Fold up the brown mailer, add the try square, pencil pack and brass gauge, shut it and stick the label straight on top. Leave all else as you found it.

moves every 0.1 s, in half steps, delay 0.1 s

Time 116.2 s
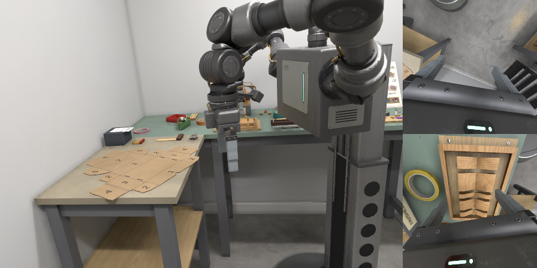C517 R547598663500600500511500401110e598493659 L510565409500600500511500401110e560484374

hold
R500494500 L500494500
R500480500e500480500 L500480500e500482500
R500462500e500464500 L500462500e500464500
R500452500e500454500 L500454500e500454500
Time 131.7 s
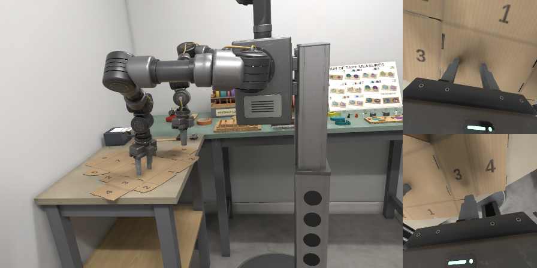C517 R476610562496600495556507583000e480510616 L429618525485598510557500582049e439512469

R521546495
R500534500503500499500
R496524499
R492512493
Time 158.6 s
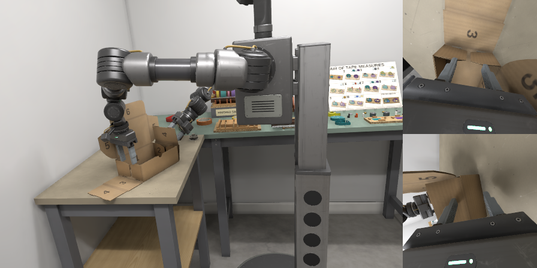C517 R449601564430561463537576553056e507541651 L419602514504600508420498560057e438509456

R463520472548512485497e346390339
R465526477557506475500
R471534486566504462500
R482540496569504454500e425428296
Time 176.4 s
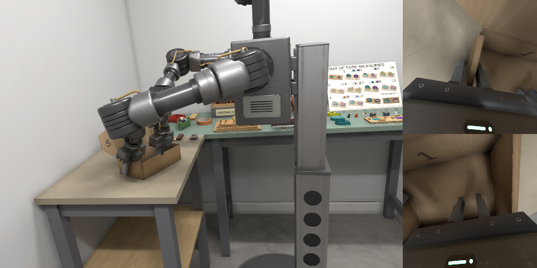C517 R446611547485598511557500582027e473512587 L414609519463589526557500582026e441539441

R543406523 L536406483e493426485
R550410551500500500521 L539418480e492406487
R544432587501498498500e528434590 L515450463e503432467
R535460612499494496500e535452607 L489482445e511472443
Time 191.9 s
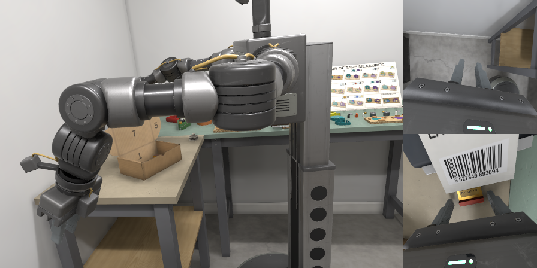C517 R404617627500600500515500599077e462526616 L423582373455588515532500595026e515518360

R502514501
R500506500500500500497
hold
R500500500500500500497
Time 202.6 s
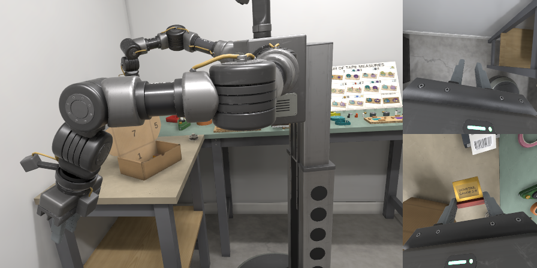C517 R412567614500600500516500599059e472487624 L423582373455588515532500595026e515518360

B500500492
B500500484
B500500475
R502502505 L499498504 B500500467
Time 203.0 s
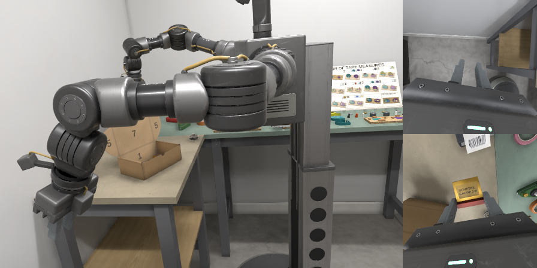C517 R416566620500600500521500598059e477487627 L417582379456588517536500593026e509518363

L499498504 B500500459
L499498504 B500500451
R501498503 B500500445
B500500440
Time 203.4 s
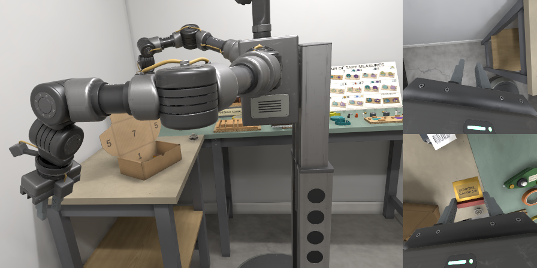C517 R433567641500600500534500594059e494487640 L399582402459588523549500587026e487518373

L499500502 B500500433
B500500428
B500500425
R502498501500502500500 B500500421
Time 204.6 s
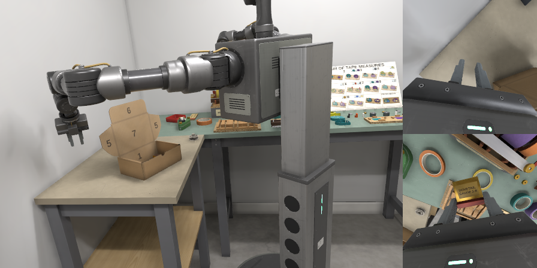C517 R547567698500600500587500549059e593487657 L367582538483588544594500535026e415518458

B500500432
L501500498 B500500438
B500500446
R498498499 B500500452
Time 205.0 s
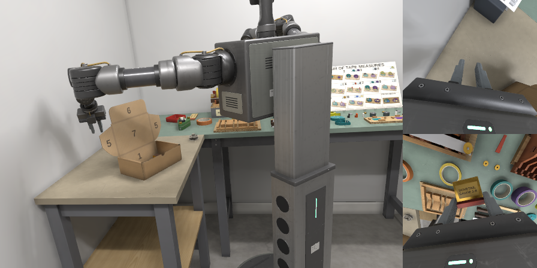C517 R582567698500600500595500531059e619487650 L375582575492588546599500517026e407518488

L499500496 B500500460
L498500495 B500500467
B500500476
R496498499500498500500 B500500484
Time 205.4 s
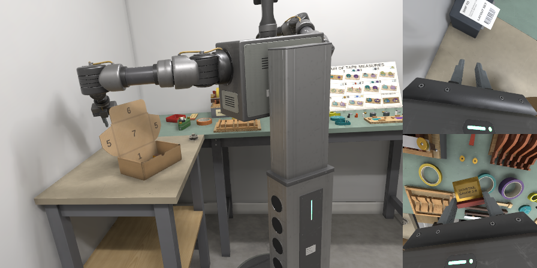C517 R601567696500600500598500521059e633487644 L382582594497588547600500506026e405518504

L499500497 B500500492
B501500494
B505500487
L500500500 B510500475
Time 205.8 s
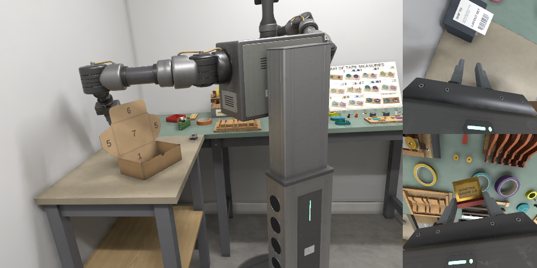C517 R606566695500600500598500519059e636487642 L384582600498588547600500504026e405518510

L502500505 B515499463
R506506506 B519499453
L504500508 B523499444
B526498437
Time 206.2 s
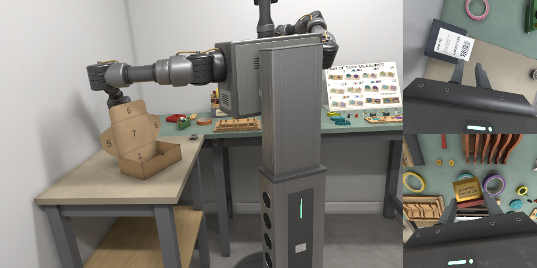C517 R629567696500600500600500505059e651487639 L396582633505588547599500490026e403518540

R501498498 L502500501 B528498430
B529498428
B531498425
R504500499 L504498501 B531498424
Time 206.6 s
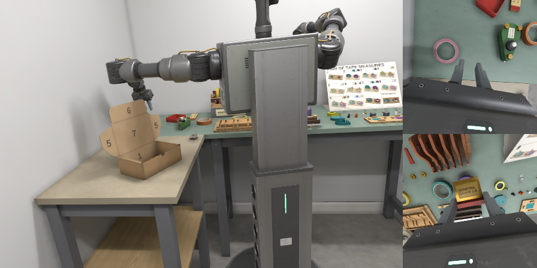C517 R664566690500600500599500483059e673487630 L423582680515588545595500468026e410518588

B530498425
B528498429
B526498435
R497496497 B524498442
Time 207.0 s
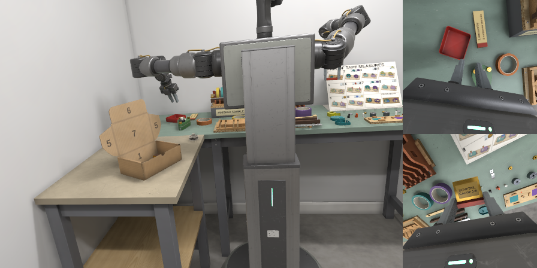C517 R697567677500600500593500462059e693487616 L459582720524588540586500448026e426518633

L497498497 B520499451
L496500499 B515499463
R496496499 B511499471
L495498496 B507499483
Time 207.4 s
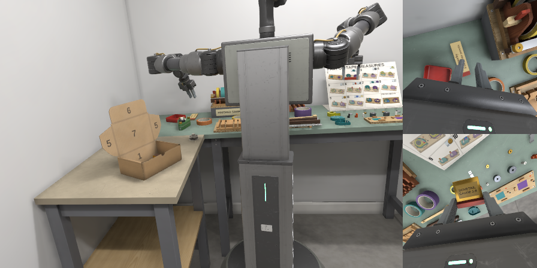C517 R713567667500600500587500451059e702487607 L483582738529588537578500438026e440518656

R494496500 L494498494
hold
hold
hold
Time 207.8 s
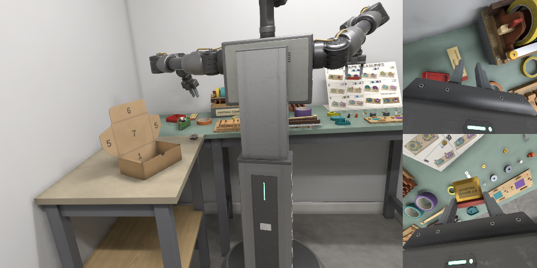C517 R714566666500600500587500450059e702487607 L484582739530588537578500437026e440518657

R503500499
hold
hold
hold
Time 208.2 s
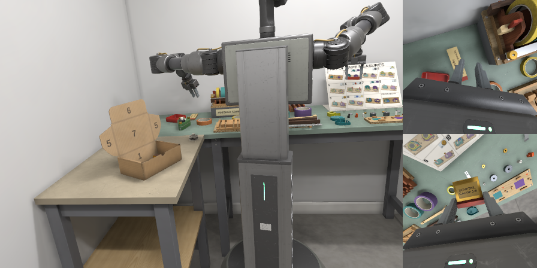C517 R714567666500600500587500450059e702487606 L484582739530588537578500437026e441518657

hold
hold
R469500504 L489524502485482506539 B500500500
R435500511e488482504 L475550504470464513500
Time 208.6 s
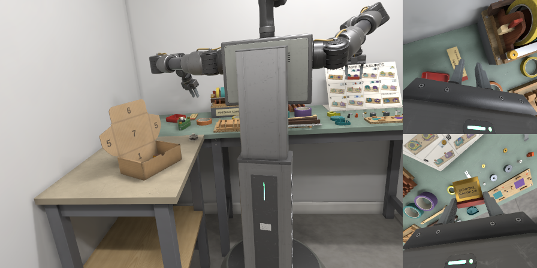C517 R710567666500600500587500450059e702487606 L483585739525591533583498444032e442518659

R406500516e478478514 L465574505457450519500
R392500520 L459586503450444521500e609500589
R385502519e474496525 L461578503453446520500e626496588
R390502519e467500529 L468560502462454519500e634502578
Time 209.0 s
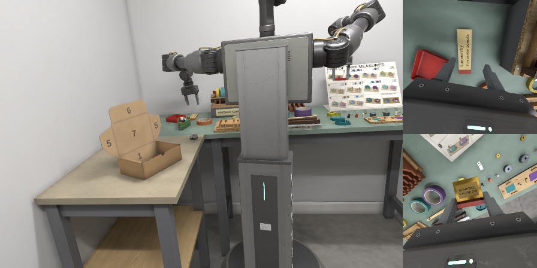C517 R690566670500600501587500450059e698483610 L476600740507599509597496475065e462518675

R393502516e455490531 L478530501478472514500e594510547
R390494517e450478535 L493504502
R399498511e455490533 L494500498499498502500
R410498509e460496529
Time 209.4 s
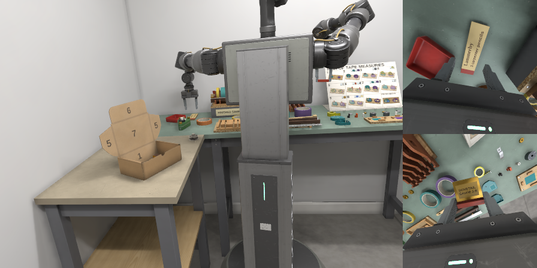C517 R669567674500600500587500450059e688481617 L473604740500600500599500487065e474519681

R447498507e474500519
R483502505
R502502501
L503496499
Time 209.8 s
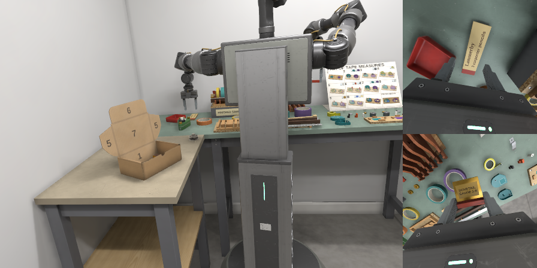C517 R662567675500600500587500450059e685481619 L473604740500600500599500487065e474519681

hold
hold
hold
L498500499
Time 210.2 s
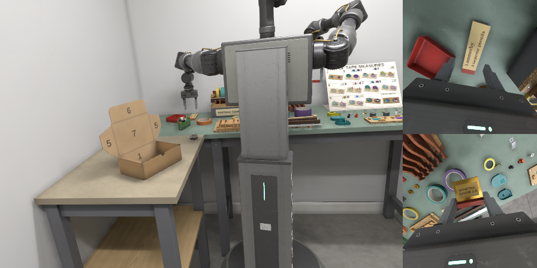C517 R661567675500600500587500450059e685481619 L473604740500600500599500487065e474519681

R500498500 L498500499
hold
hold
hold
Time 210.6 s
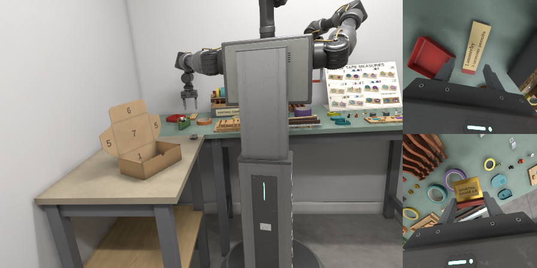C517 R661567675500600500587500450059e685481619 L473604740500600500599500487065e474519681

hold
L510530508500502500500
L518558515
L517566512500502500500
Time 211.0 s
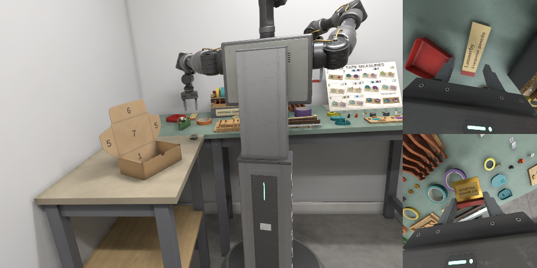C517 R661567675500600500587500450059e685481619 L474609742500600500599500486065e479524683

L506552506500502500497
L500538500
R499498497 L498526499
L498512499500500500497
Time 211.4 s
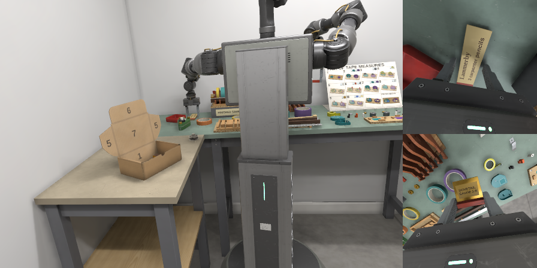C517 R661567675500600500587500450059e685481619 L475618742500600500599500485062e484530684

L500504500
L502500501500500500497
hold
L498500499500500500497
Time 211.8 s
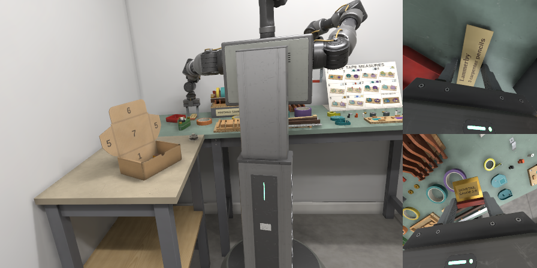C517 R662567675500600500587500450059e685481619 L475619743500600500599500485056e485531684

hold
L501498498500500500497
hold
L500498500502500501497
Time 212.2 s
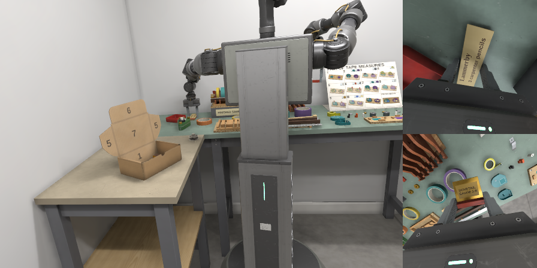C517 R662567675500600500587500450059e685481619 L475619742500600500599500485050e484531684

L500500500
L498500499500500500497
hold
L500500500500500500497
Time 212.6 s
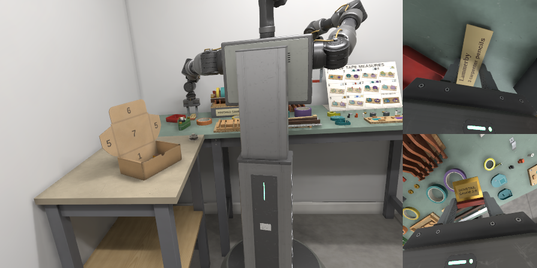C517 R661567675500600500587500450059e685481619 L475619742500600500599500485045e484531684

hold
L500500500500500500497
L500498500
L500484500
L500464500500500500497
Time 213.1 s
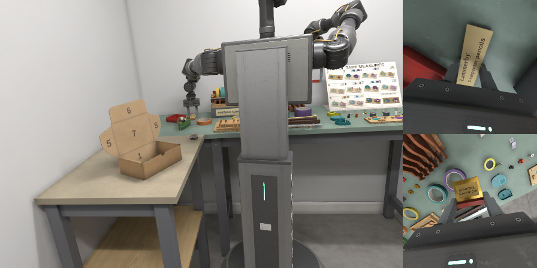C517 R661567675500600500587500450059e685481619 L475618743500600500599500485044e483530684

L500436500
L501412498
L501398498e476426496
L501406498e487432495
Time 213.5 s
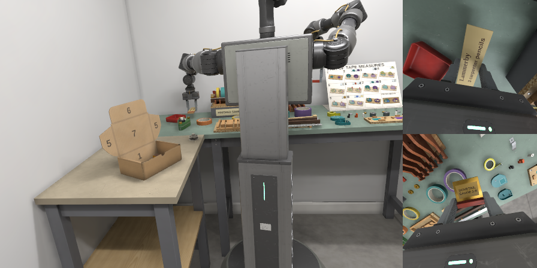C517 R661567675500600500587500450059e685481619 L475602743500600500599500485044e479518683

L501440498
hold
hold
hold
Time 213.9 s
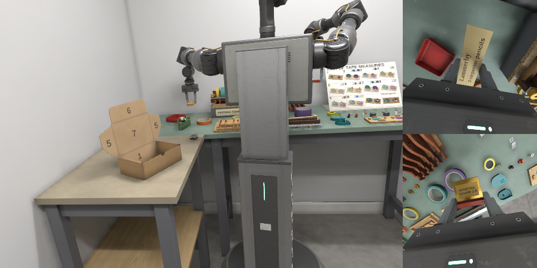C517 R662567675500600500587500450059e685481619 L475594742500600500599500485044e478513682

hold
L501498498
hold
L503496499
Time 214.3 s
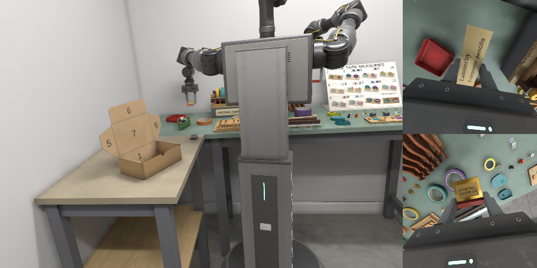C517 R661567675500600500587500450059e685481619 L475594742500600500599500485044e478513683

L503496499
hold
hold
R510506478500472500500 L517500468500488500500
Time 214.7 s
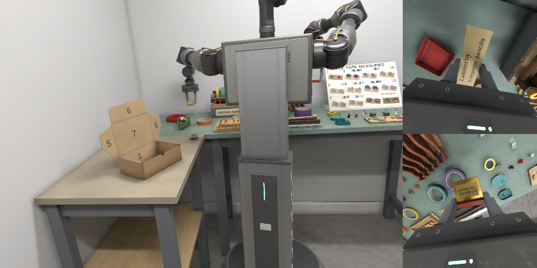C517 R661567675500600500587500450059e685481619 L475594742500600500599500485044e478513682

R521514457500444500500 L534500438500474500500e414482460
R529518436500422500500 L546492410502462501500e400478446
R532520426500408500500 L556488394501452498500e417474448
R533522424500402500500 L565488391501446498500e442470459
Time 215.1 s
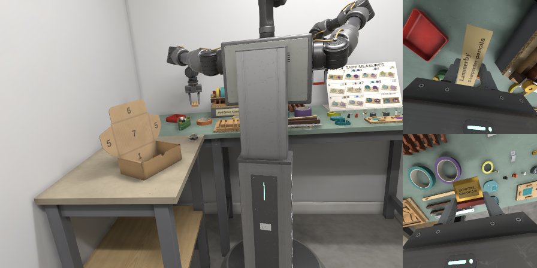C517 R667570664500600500600500500059e693480612 L484593726500600501599500510044e460509673

R534524427499400502500 L574490397498444499500e464472470
R534524427499400502500e554514447 L583490406498444499500e489472488
R534524427500402500500e554520447 L590490413498446499500e509476499
R530520432500410500500 L600488420498448499500e528480516
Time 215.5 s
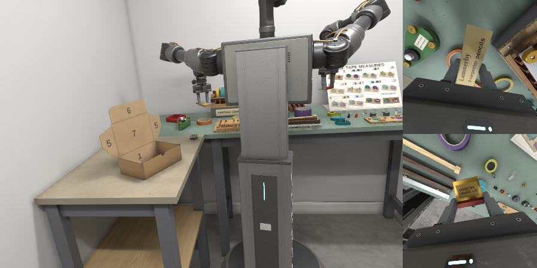C517 R673576648500600500575500566059e704481600 L501591706500600501588500548044e456503669

R525516441500424500500 L606486427498450499500e544482526
R514510465500454500500 L611486435498454499500e566474536
R506504489500482500500 L613488442498460499500e584462538
R500500500 L618488448498464499500
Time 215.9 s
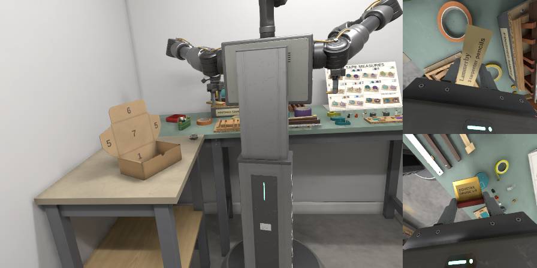C517 R677578640500600501547500588059e709482594 L523588692500600501567500574044e469497676

R500500500498500499500 L619488450498466499500
R500498500 L621486449498470499500
L619486450498476499500e615482527
L608486457501484498500e606482518
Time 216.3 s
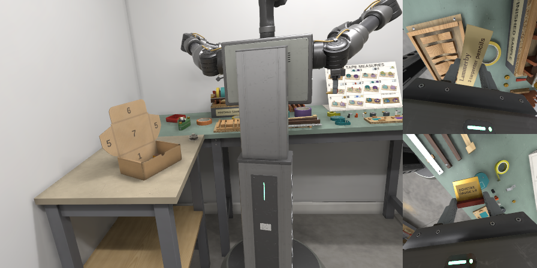C517 R677578640500600500546500589059e708482595 L548586682499600500550500587044e492493683

L591488464501490498500e590486510
L555494477
hold
L500500500
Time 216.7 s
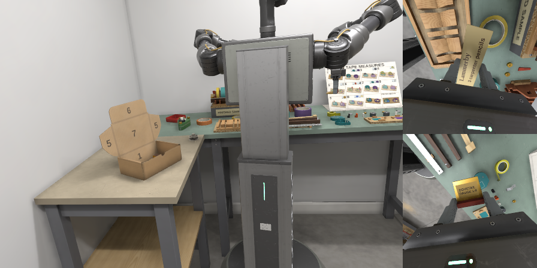C517 R677578640500600500547500588059e708482595 L560584677500600500546500589044e504491684

hold
hold
hold
hold
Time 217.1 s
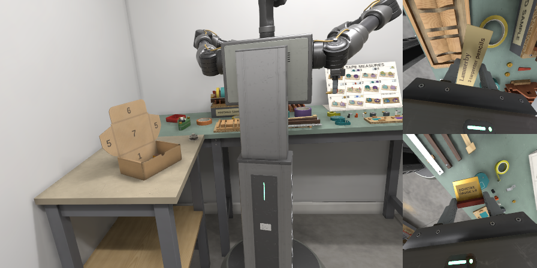C517 R677578640500600500547500588059e708482595 L560584677500600500546500589044e504492684

R503500499 L500500500
R503500499
hold
L500500500
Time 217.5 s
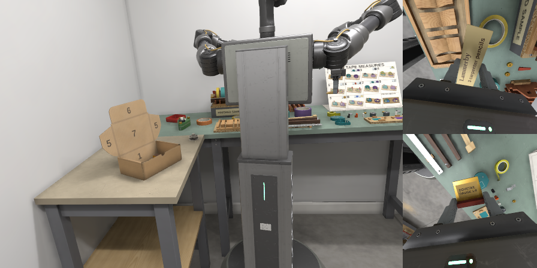C517 R677578640500600500547500588059e709482594 L560584677500600500546500589044e504492684

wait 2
B499500502
B493500509
B483500521
L495498496 B472499534
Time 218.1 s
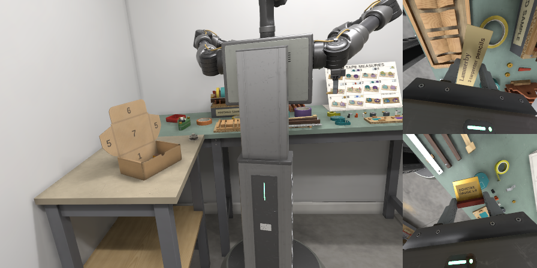C517 R676579641500600499545501589059e706482595 L558585676500600500545500589044e499492679

R492492493 B464499546
B456498555
R495496496 L496498494 B449497563
B445497568
